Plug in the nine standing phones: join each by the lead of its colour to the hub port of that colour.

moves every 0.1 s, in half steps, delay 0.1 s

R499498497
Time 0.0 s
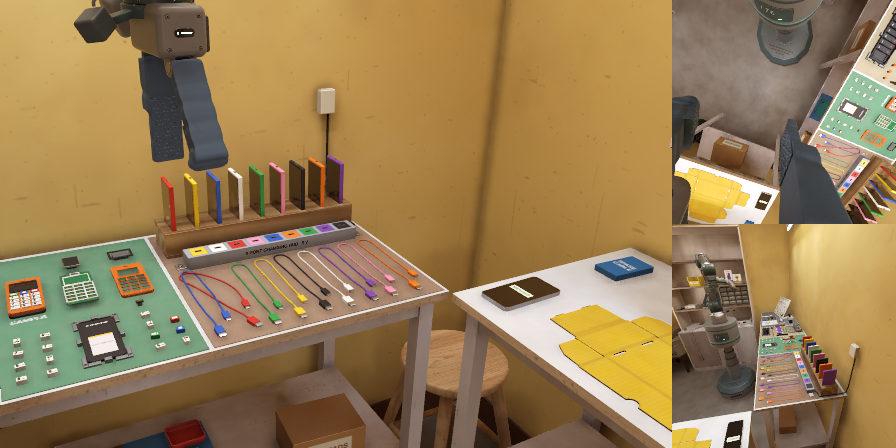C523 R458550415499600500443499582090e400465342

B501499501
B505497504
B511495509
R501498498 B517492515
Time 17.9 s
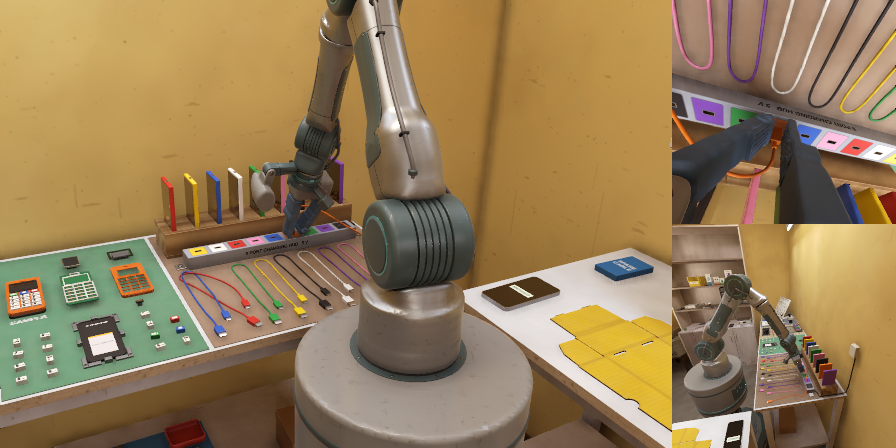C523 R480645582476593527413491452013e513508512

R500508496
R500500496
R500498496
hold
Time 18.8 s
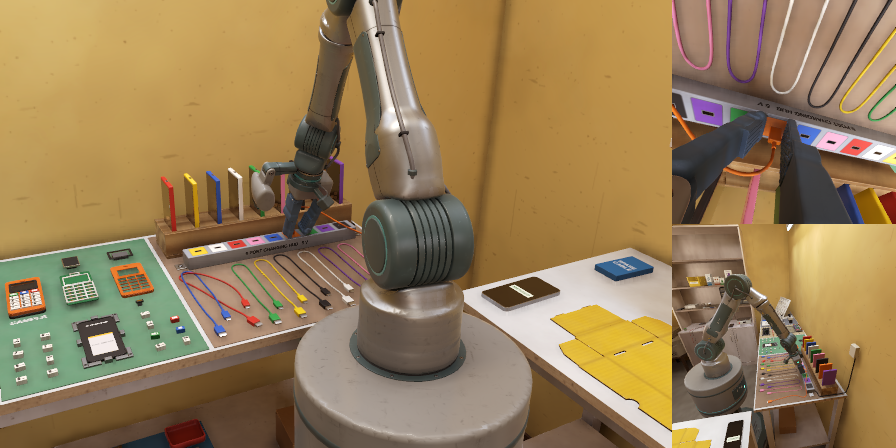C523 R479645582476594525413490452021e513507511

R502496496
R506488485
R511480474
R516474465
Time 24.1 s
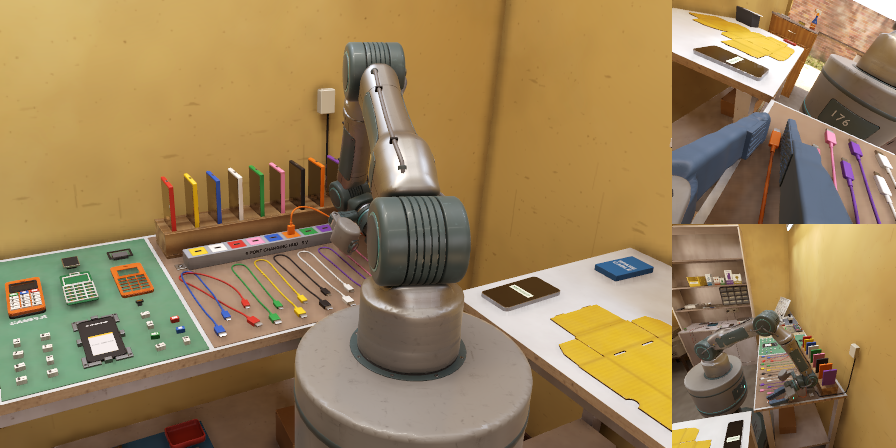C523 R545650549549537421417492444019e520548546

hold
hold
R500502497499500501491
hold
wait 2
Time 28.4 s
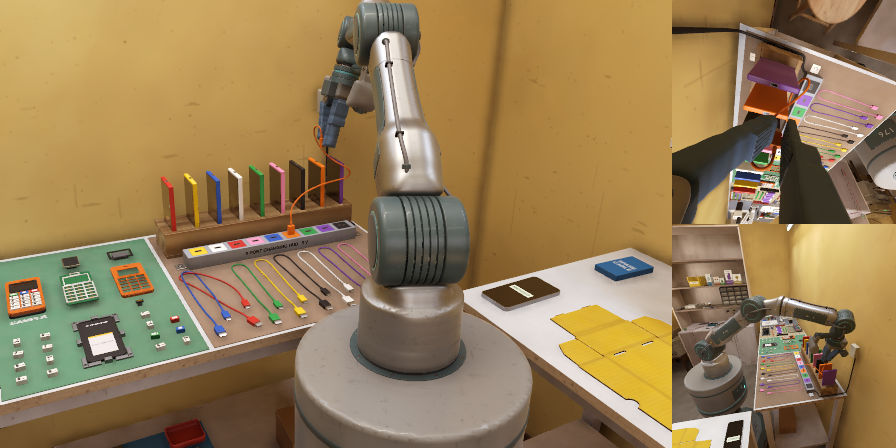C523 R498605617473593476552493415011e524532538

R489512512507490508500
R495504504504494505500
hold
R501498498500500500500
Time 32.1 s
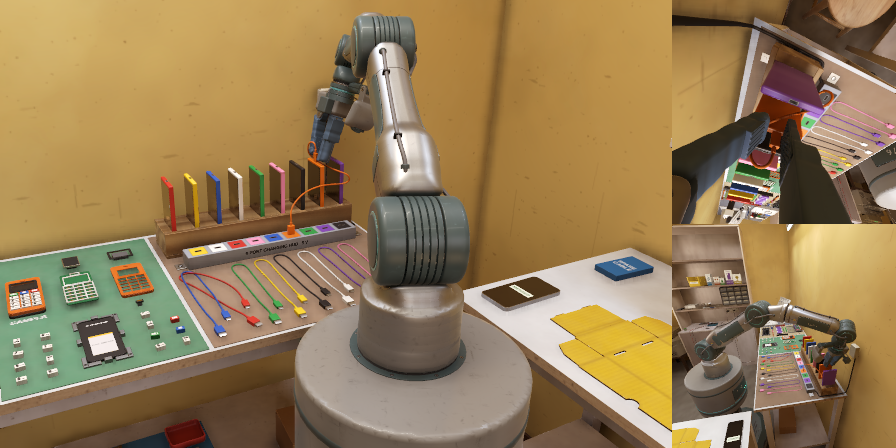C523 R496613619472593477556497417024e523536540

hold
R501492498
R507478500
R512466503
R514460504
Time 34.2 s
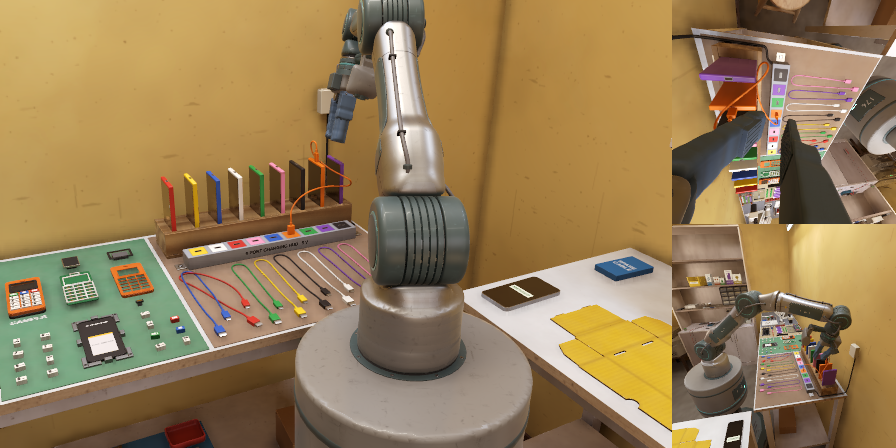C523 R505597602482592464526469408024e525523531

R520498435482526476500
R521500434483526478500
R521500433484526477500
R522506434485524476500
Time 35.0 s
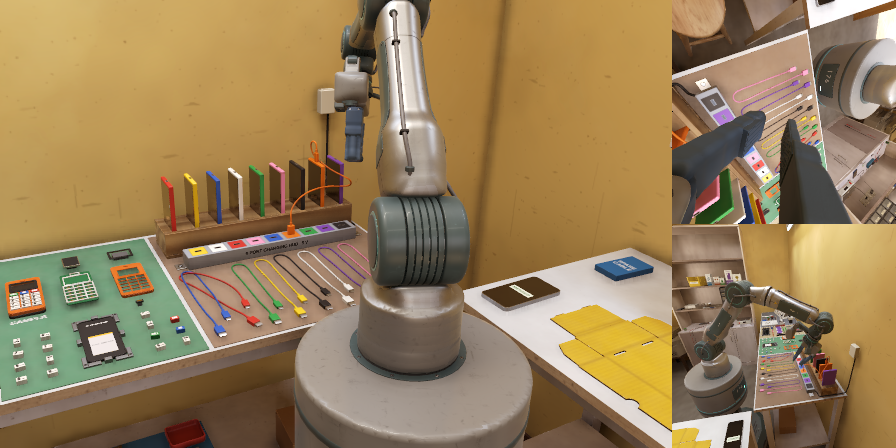C523 R514602577496585448479448417024e525514522

R518538445482522471500
R518538444482520469500
R518538445483518469500
R516538445484518469500
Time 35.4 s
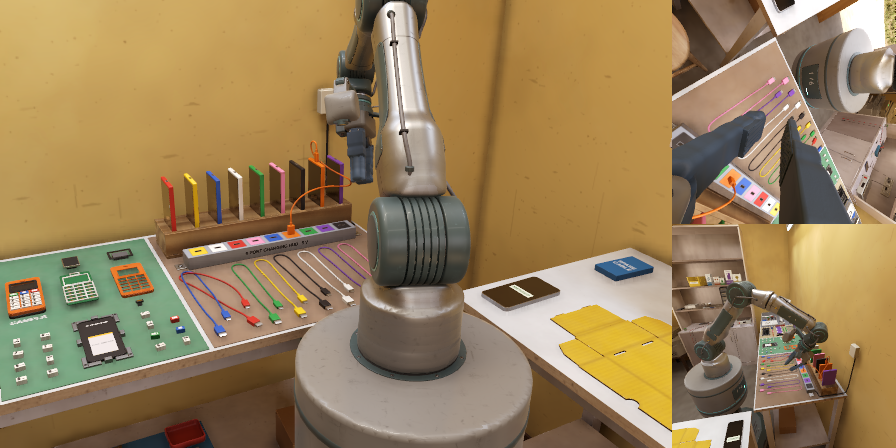C523 R517611566506578438456446428024e524515523

R517538445485518469500
R518538446485516467500
R519536447486514467500
R517538446487514466500
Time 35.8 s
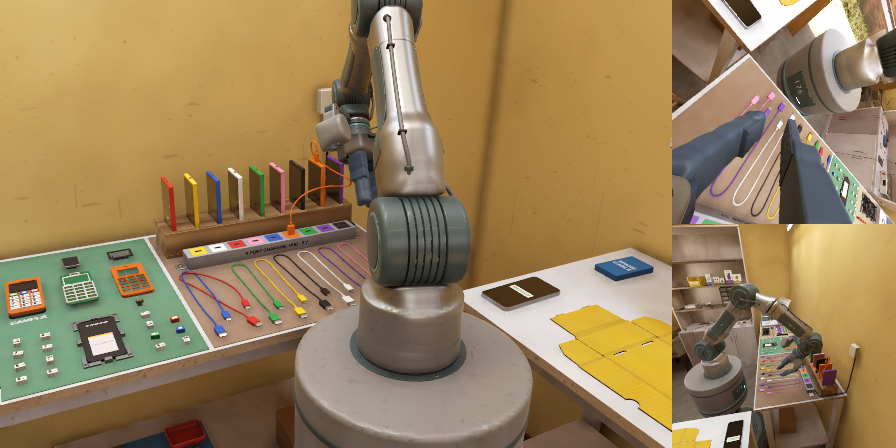C523 R521619555514568429436451440024e522518526

R519538447488512466500
R517538446489510465500
R518536446488510466500
R518536448489508465500
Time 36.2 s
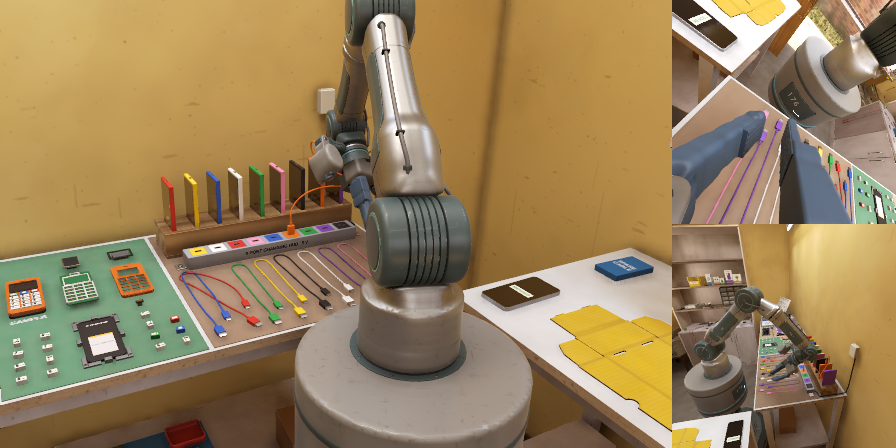C523 R524627545524557422421464450024e520522529

R519538448488506463500
R518542451489504464500
R515544456491504464500
R514546460492502465500
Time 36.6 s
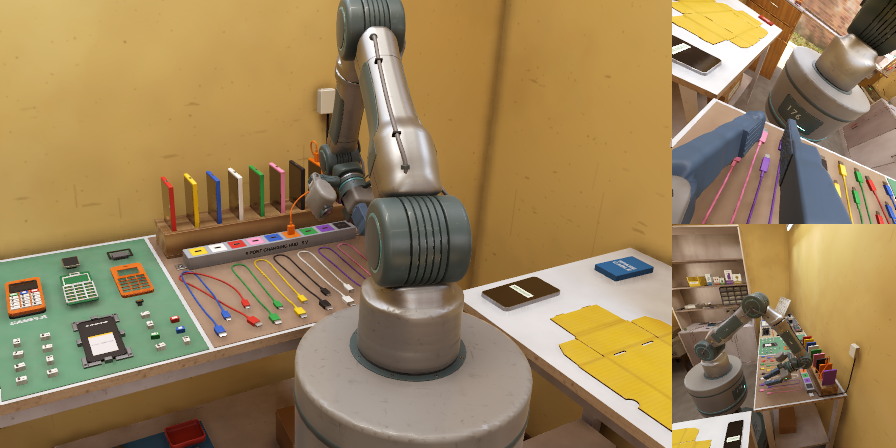C523 R528636535534543416412482455024e516530535

R511542465493500469500
R510532474495498476500
R507520482497498485500
R504510491500500493500
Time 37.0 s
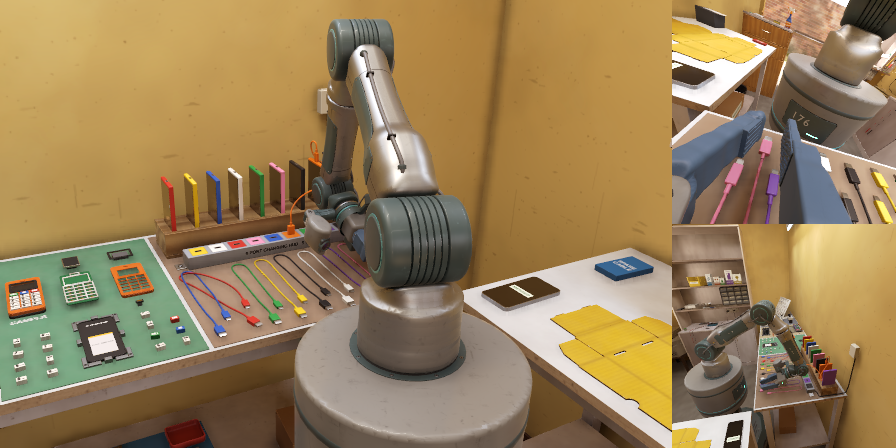C523 R530643530541532415411496455024e513538540

hold
hold
hold
hold
hold
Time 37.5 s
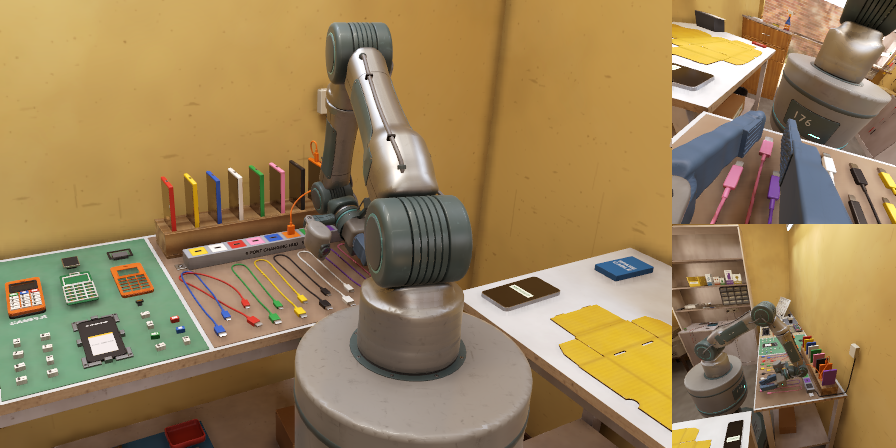C523 R530643529541532415410497456024e513539540

hold
R500498500
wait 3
R503514502500502500497
R507528504500504500500
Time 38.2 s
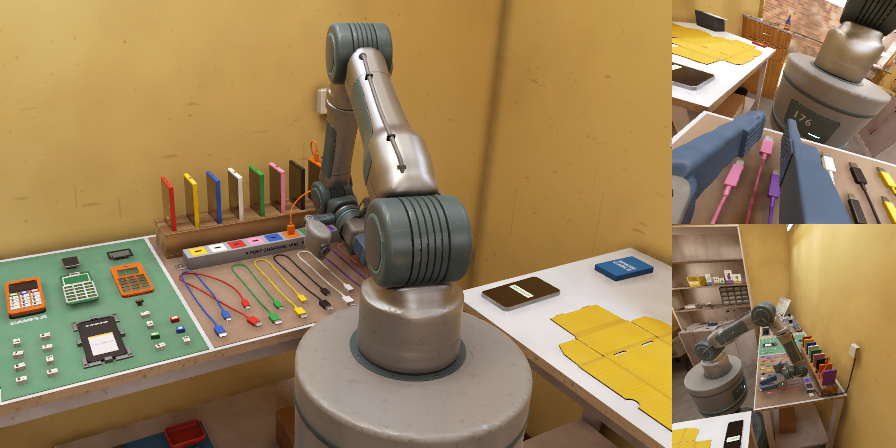C523 R530644530541533415410497456022e513539541

R505530503
R502522501
R499514497
R499510497
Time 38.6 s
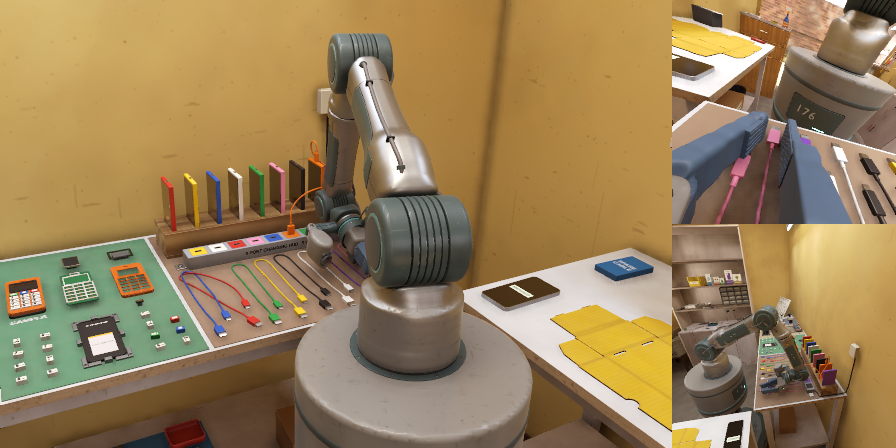C523 R531650531540532414410497457021e514544544

R501506498
hold
hold
R501502498502500501479
hold
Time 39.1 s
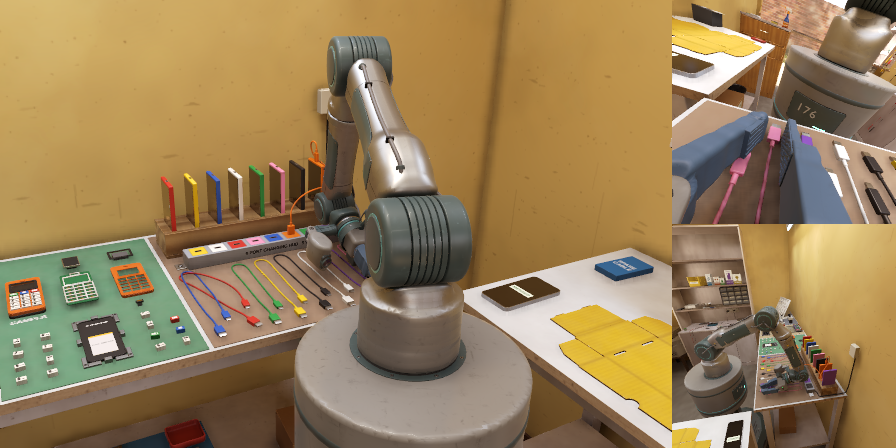C523 R530650531540532414410497457021e513545544

hold
hold
hold
hold
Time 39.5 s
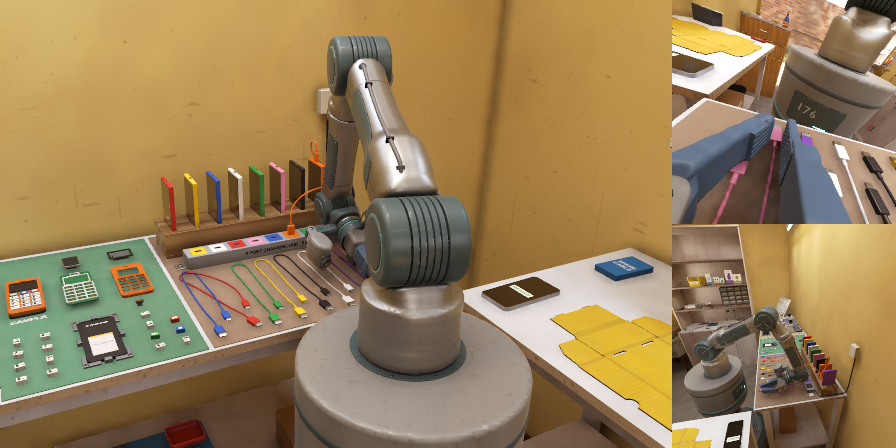C523 R530650531540532414410497457014e513545544

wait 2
R501496498
R501488498
R497474501503500502500
R492466502508498502500
R483466509518498506500
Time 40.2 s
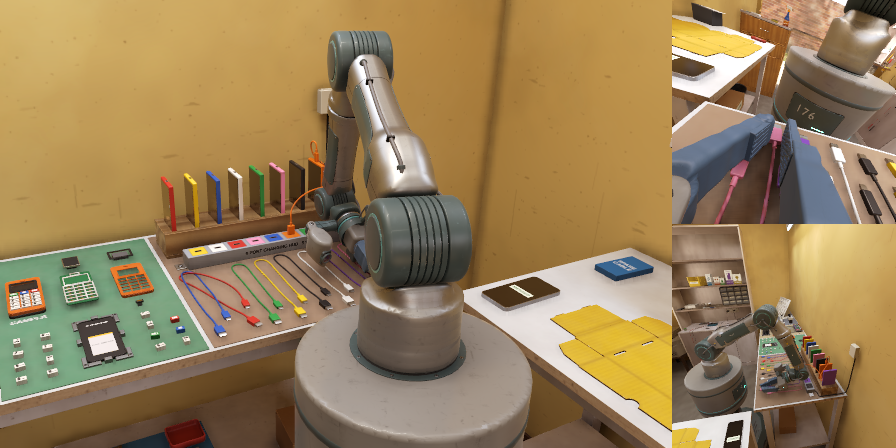C523 R530646531540535415410497457014e513540541

R474470513525498509500
R467472519529498514500
R464476521533498515500
R463476523534498516500
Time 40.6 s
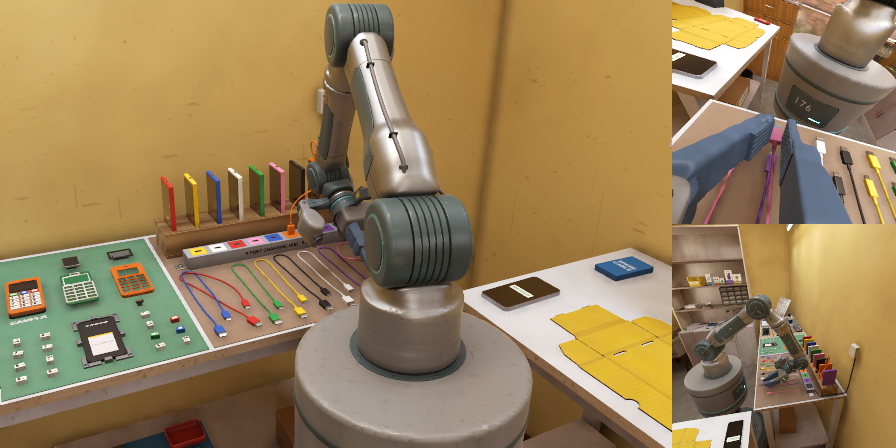C523 R524641535538554425411499455014e512527532

R463476523534498516500
R461476522533498515500
R461478522533498515500
R460478524532498517500
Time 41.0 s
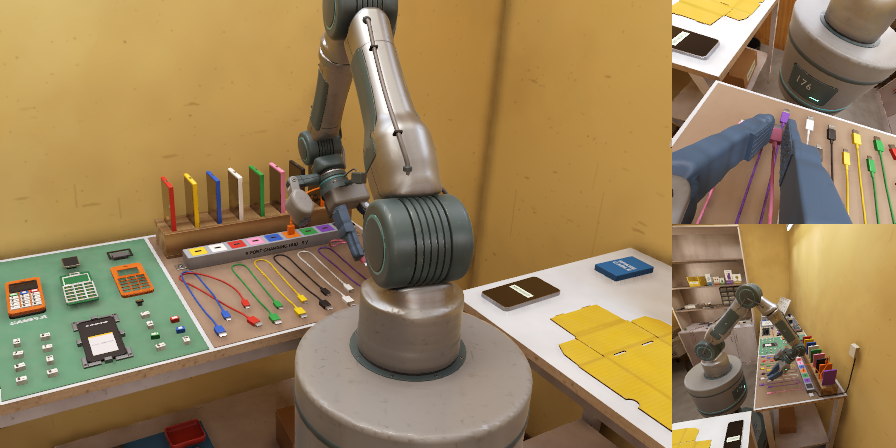C523 R516637540532573440412500453014e512515521

R459478526534498518500
R454482527534498518500
R446486532535498519500
R440490536535498519500
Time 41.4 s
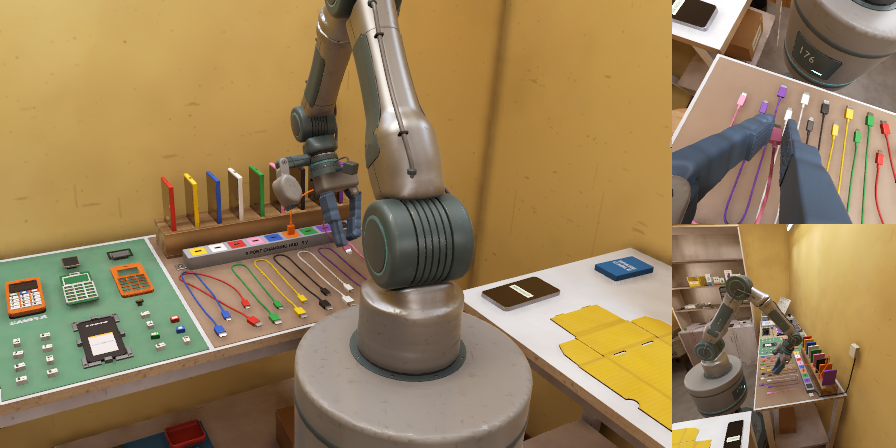C523 R506634546523588460412501452014e512507510

R436492538536496522500
R434494537534498521500
R433494538534498521500
R434492538532498521500
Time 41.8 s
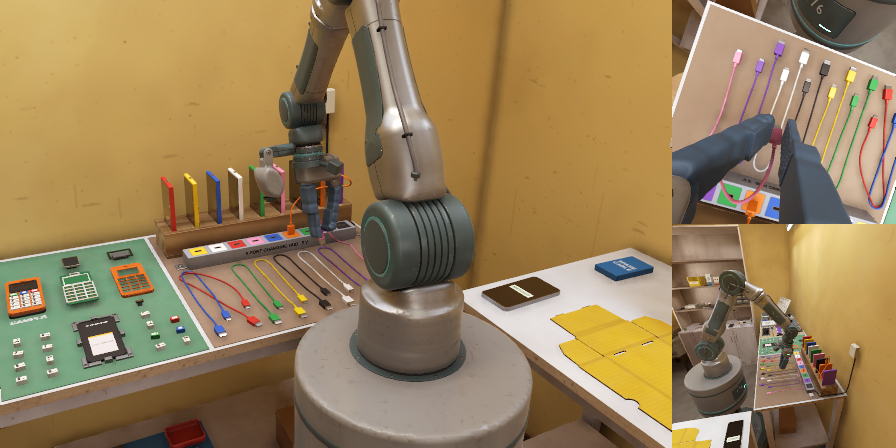C523 R493633554511598482413501451014e512502503

R434492539531498522500
R434492538529498522500
R434492538530500520500
R435492536528500519500
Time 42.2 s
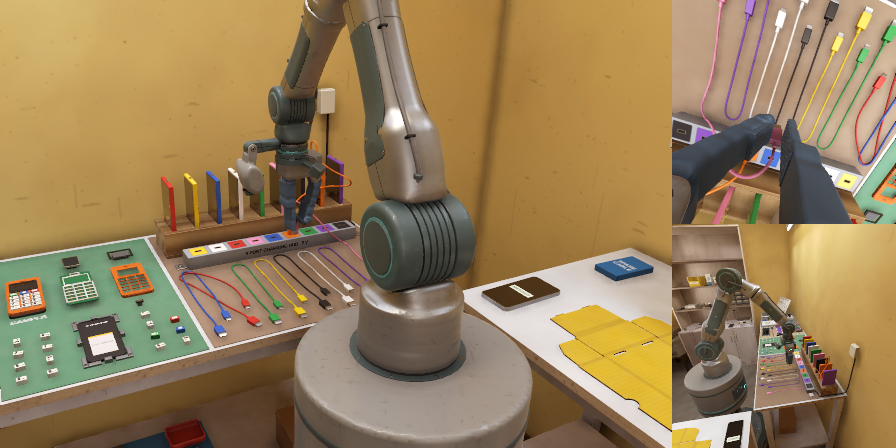C523 R479631562497600503413499450014e510500498

R436494534527500521500
R442502531524500519500
R449512528520500514500
R458520524516502512500
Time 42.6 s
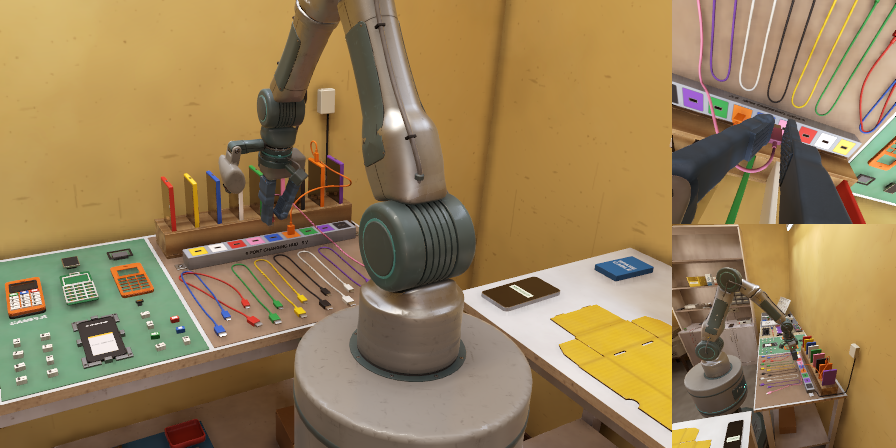C523 R467632569486597519414498450014e508501498

R466524519513502510500
R478520510509502508500
R487514506
hold
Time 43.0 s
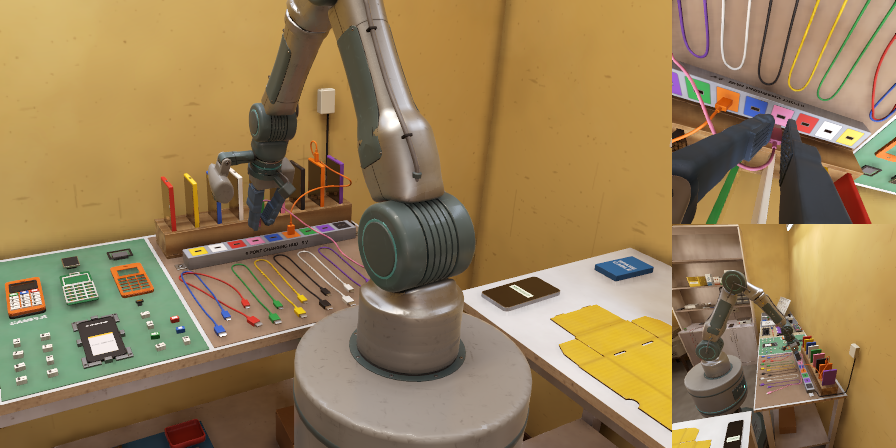C523 R461637572482595526413497451014e505503501

R500500500
hold
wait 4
R504496497
hold
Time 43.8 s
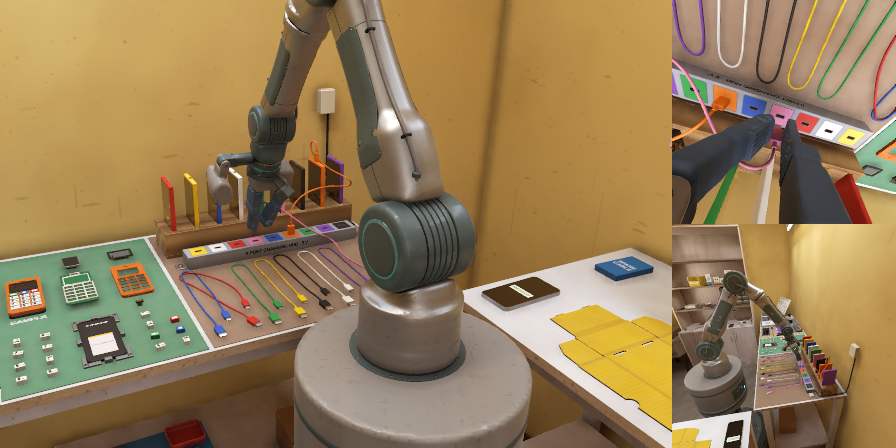C523 R461637572482595526413497451014e504503501

hold
hold
R499510497498498503500
R497520496496498507500
R499524497496498507500
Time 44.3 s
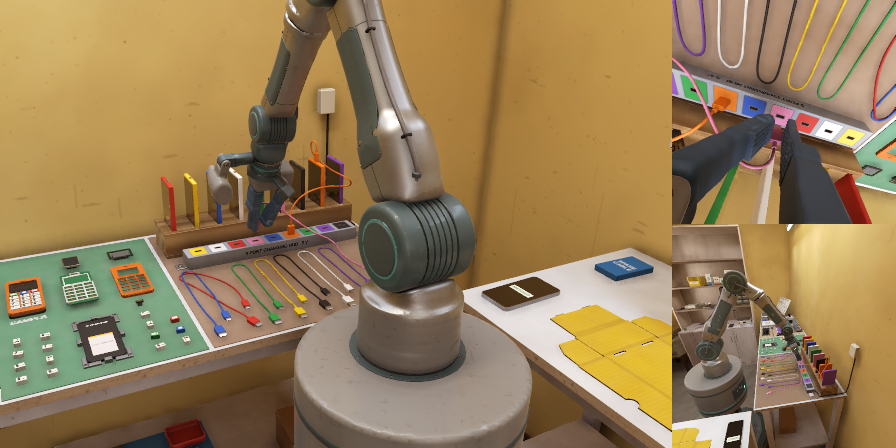C523 R461638572480595525413495450014e504504503

R499516497
R501512498
R501508498
R502508497
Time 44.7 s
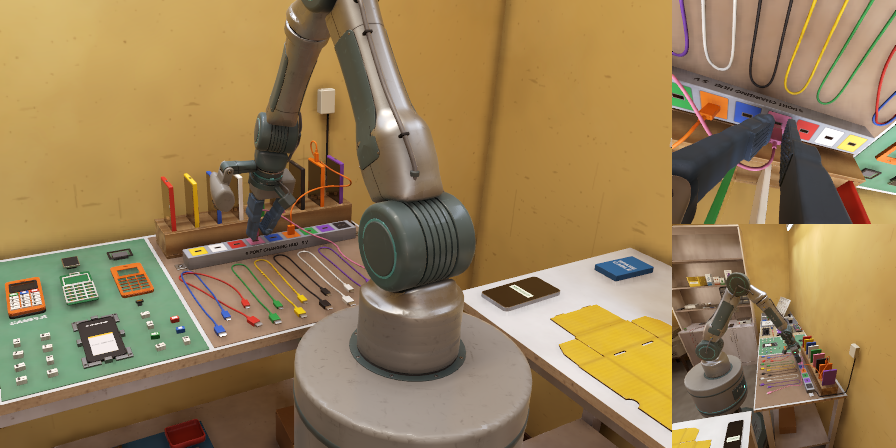C523 R461642572478595524414493450014e503506505

R502506497
R502506497
R502504497498500499500
hold
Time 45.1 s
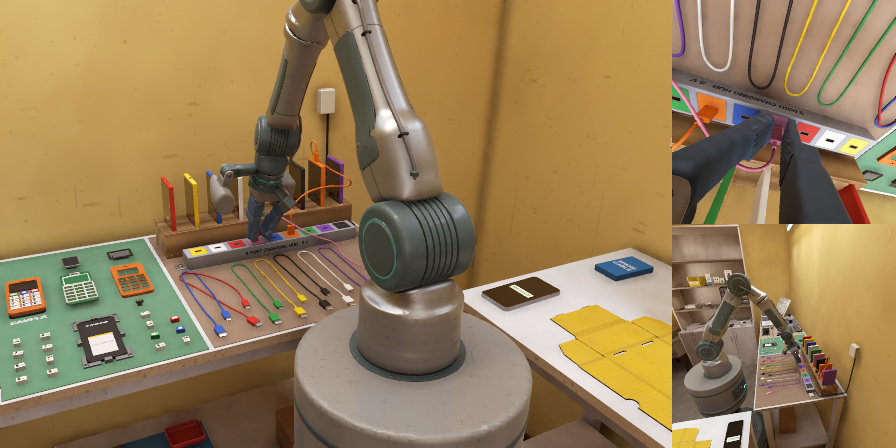C523 R461643572478594524414493450014e503506506

hold
R502508497
R502514497
R502520497
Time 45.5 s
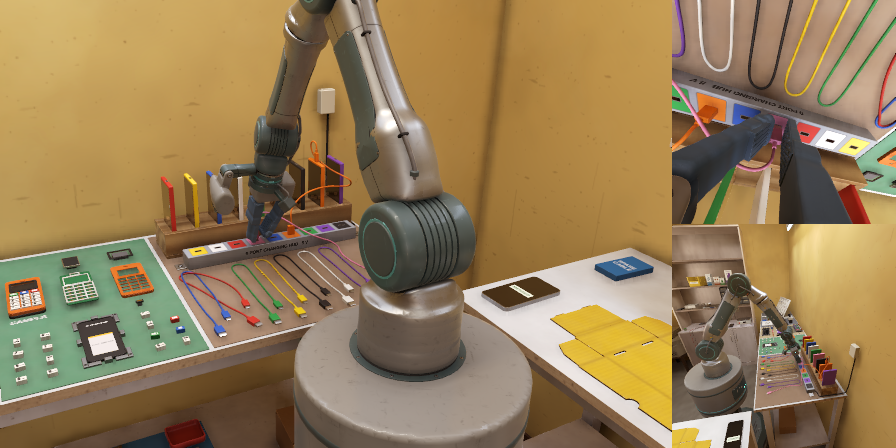C523 R461643572478595524414493450014e503507506

R502524497
R502522497
hold
R502510497
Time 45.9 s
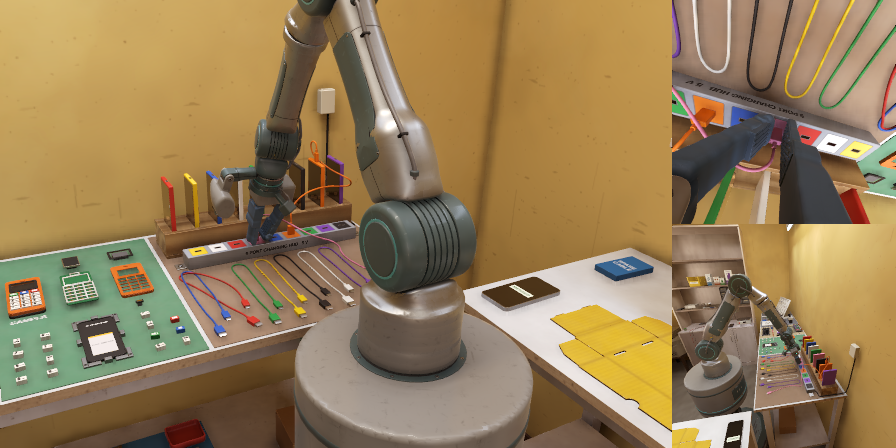C523 R461645572478594525414493450014e502507507

R502502497
R501500498
hold
hold
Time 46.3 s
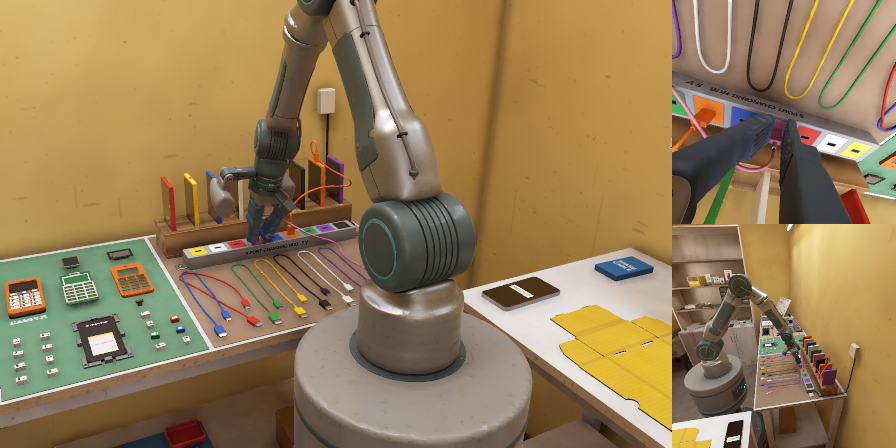C523 R461645572478595524414493450014e503507507

R501500498500500500510
R501500498500500500507
hold
R503498499
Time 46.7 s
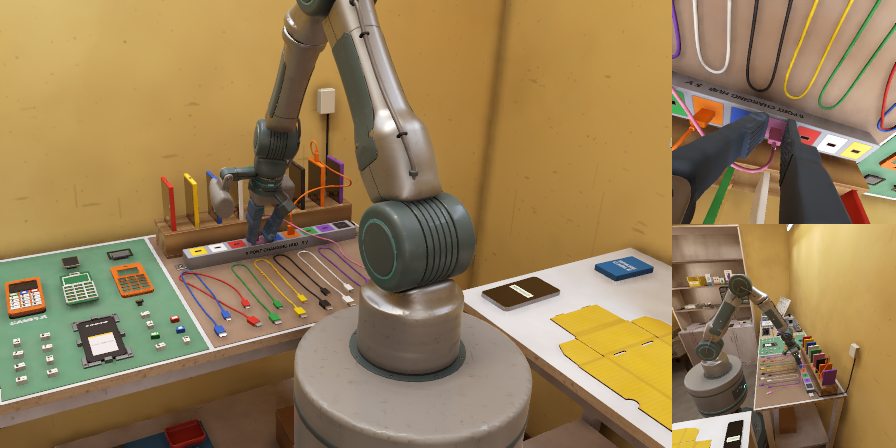C523 R460645572479595524414493450021e502507507

R505494496
R508488486
R512478475
R517472466
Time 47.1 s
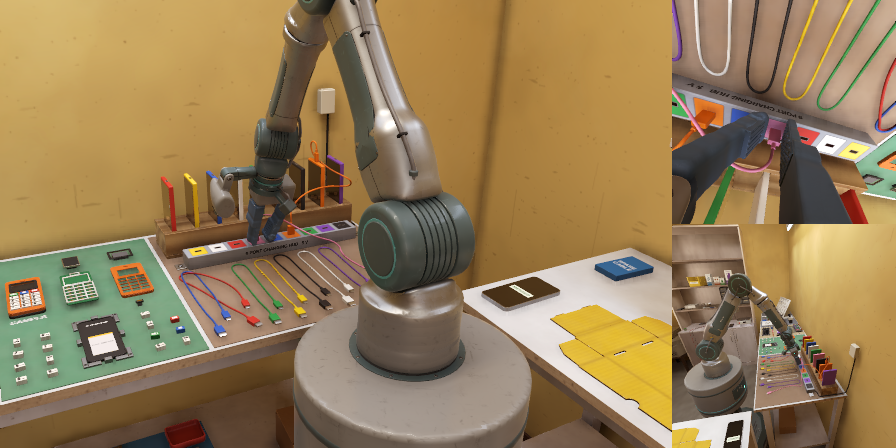C523 R462643569479595524414493450021e504506504

R518472464
R512482475
hold
hold
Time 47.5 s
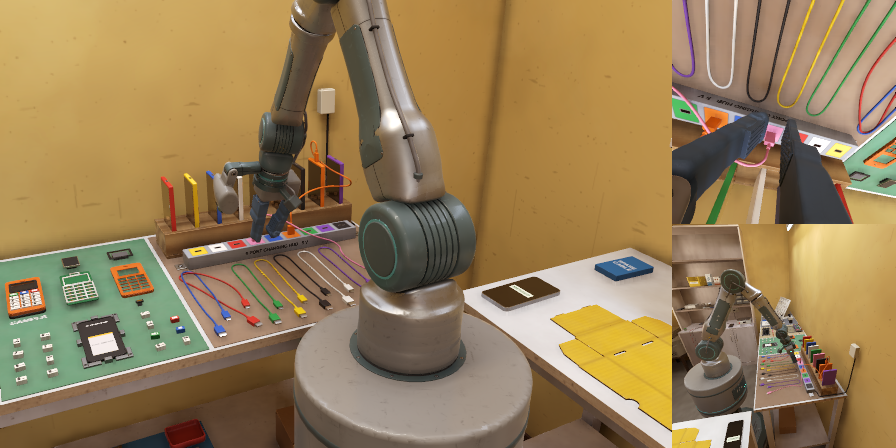C523 R464640565478595524414493450021e506502500

hold
hold
R509496496498500499503
R519496495495498497500
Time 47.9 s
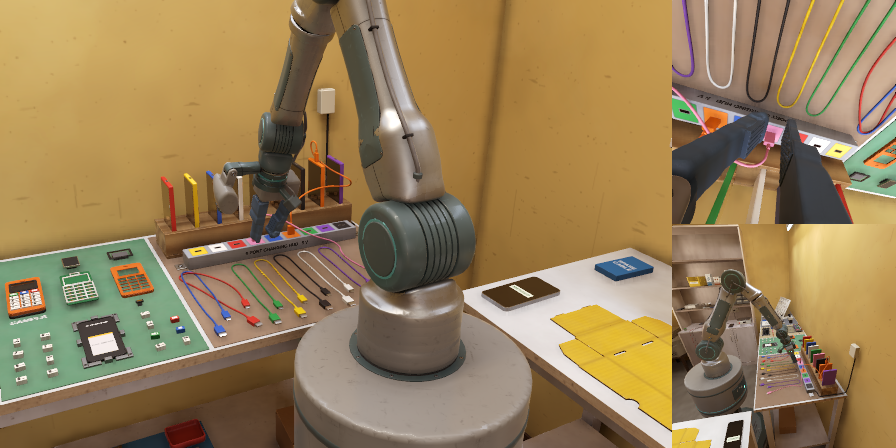C523 R464640565479595523414493450021e506502500

R534496489488496493500
R546496484483496490500
R557494482481496489500
R561494480479494488500
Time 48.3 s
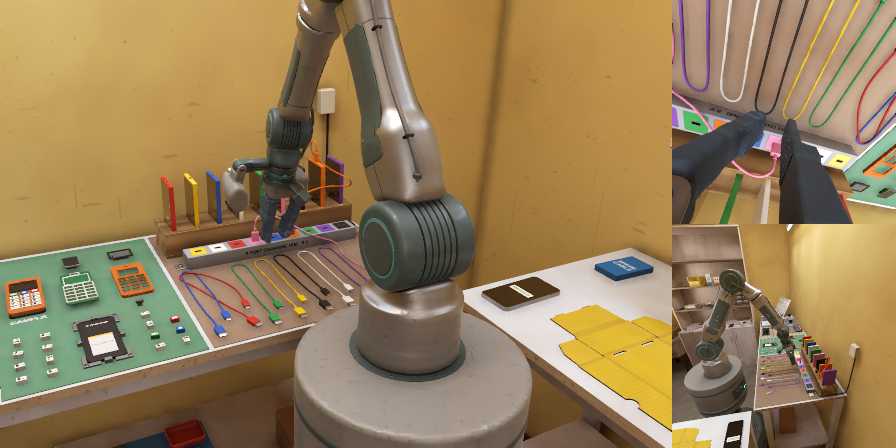C523 R472639562484598513415492448024e509502500

R563494480476494486500
R562496479476494485500
R562496480477494483500
R562494478476494482500
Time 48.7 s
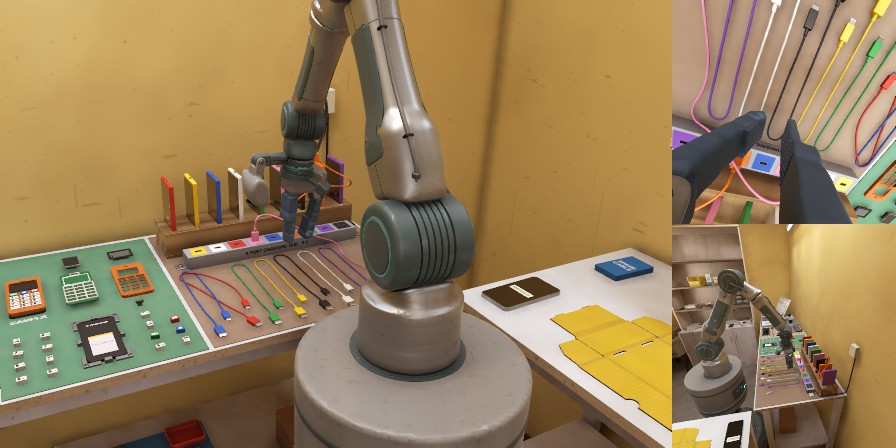C523 R484639558493600496416492446024e512502503

R562492479474494481500
R562494479475494480500
R562494480475492480500
R561494479475494480500
